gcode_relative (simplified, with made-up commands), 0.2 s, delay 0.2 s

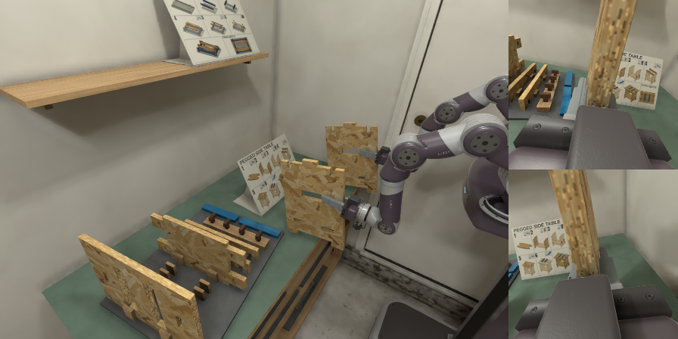R 554 -229 1070, 100 -3 -2, -3 -100 0, 22. L 542 232 1064, 100 0 3, 0 -100 1, 23. Base. Camera 280 1041 1678, 52 -68 -52, -80 -61 0

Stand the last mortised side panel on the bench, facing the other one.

T1 G91 G1 X-4.5 Y-0.9 Z-8.6 A0.1 B-2.9 C0.2 S0.2
T2 G91 G1 X14.8 Y0.0 Z-2.9 A0.1 B-0.9 C-0.2 S0.0
